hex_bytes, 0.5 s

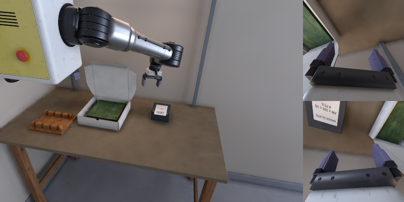R 25 579 1147, -16 99 -6, -93 -17 -33, 94. L -500 570 1206, 8 100 2, -72 4 70, 94. Base. Camera 792, 3 53 85, 100 -5 0

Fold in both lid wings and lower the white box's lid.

5C28938C880080080000052295690B95D8A474F010800800800
